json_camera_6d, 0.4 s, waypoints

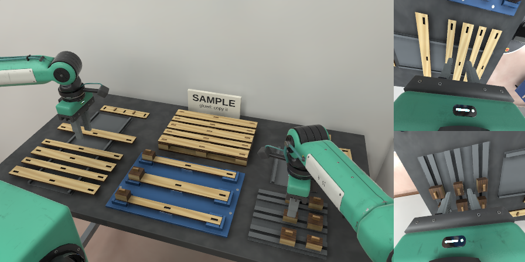R 245 190 857, 2 80 60, 30 -58 76, 39. L -341 0 1009, 2 80 60, -30 58 -76, 34. Base. Camera 731, -1 -80 -60
{"right": {"position": [0.245, 0.190, 0.857], "rotation": [-0.954, -0.168, 0.249, 0.300, -0.577, 0.759], "gripper": 0.039}, "left": {"position": [-0.341, 0.000, 1.009], "rotation": [0.953, 0.168, -0.250, -0.301, 0.580, -0.757], "gripper": 0.034}, "base": [0.000, 0.000, 0.000]}

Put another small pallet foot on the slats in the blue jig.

{"right": {"position": [0.244, 0.215, 0.875], "rotation": [-0.956, -0.170, 0.241, 0.295, -0.569, 0.768], "gripper": 0.039}, "left": {"position": [-0.341, 0.000, 1.009], "rotation": [0.954, 0.166, -0.249, -0.299, 0.576, -0.761], "gripper": 0.034}, "base": [0.000, 0.001, 0.000]}
